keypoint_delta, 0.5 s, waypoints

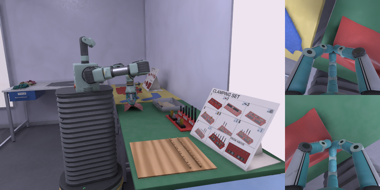R -100 422 1684, 5 99 -12, -84 -2 -54, 0, tips 0 -12 145, 6 3 142, -5 3 142. L -111 421 1909, 3 99 12, 90 2 -44, 1, tips 0 10 145, 7 -2 144, -7 -4 144. Base. Camera 486, -1 20 98, 100 3 0

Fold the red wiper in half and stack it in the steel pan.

R501495501496499497504499502t500510495i491495495m509494494 L500494501496501501504501497t500490495i487506493m513507492 B500500500
